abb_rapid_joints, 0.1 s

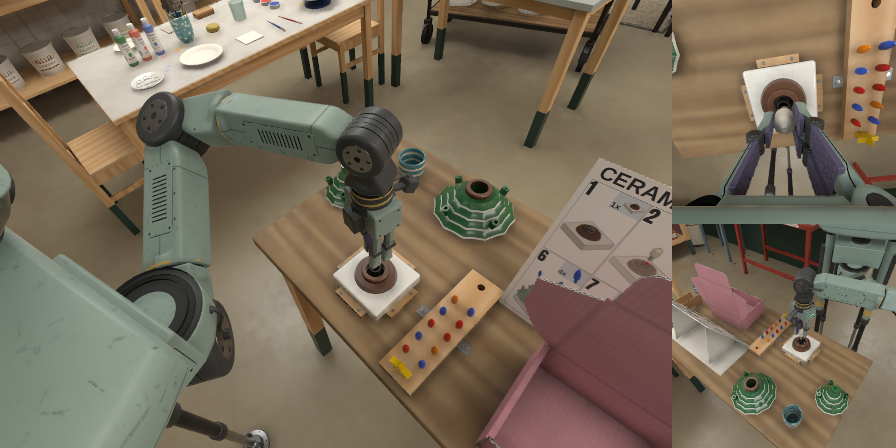R joints -45 110 67 127 60 94 -61, 530 -145 119, 0 0 -100, -45 -89 0, 23. Torso joints 563. Base. Camera 217 -320 650, 49 40 -78, 51 -85 -11
MoveAbsJ [-44.8,110.1,67.3,127.2,60.3,94.5,-61.1], vmax, fine, tool0;
g_MoveTo 23.3;
Set_torso [562.8];
Set_base [0.0,0.0,0.0];

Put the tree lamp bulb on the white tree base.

MoveAbsJ [-45.3,110.8,68.1,127.8,60.5,93.4,-64.7], vmax, fine, tool0;
g_MoveTo 20.6;
Set_base [-0.1,-0.1,0.0];
